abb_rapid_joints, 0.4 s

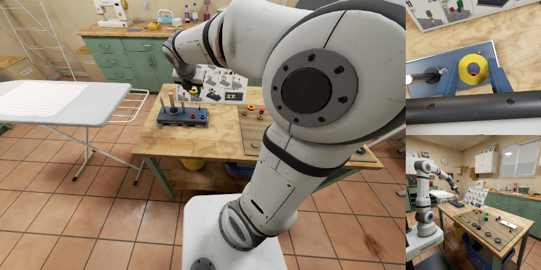R joints -28 2 107 -26 52 -123, 534 162 192, 48 -14 -87, -28 -96 1, 42. Torso joints 321. Base. Camera 0 146 527, 63 -3 -77, -5 -100 0
MoveAbsJ [-27.8,2.2,106.6,-26.4,51.9,-123.4], vmax, fine, tool0;
g_MoveTo 41.5;
Set_torso [320.9];
Set_base [0.0,0.0,0.0];

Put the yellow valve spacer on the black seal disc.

MoveAbsJ [-35.3,9.2,96.1,-25.2,54.5,-125.4], vmax, fine, tool0;
g_MoveTo 32.1;
